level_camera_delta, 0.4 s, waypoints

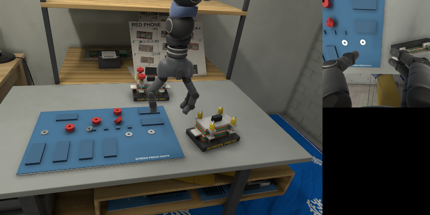R 63 400 661, 0 100 0, 98 0 18, 83, tips 0 -60 177, 15 45 175, -15 46 176. Base. Camera 522, 4 52 85, 100 -7 0

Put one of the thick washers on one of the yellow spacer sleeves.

R449564503500507501466t500518491i500482485m500481484 B500500500
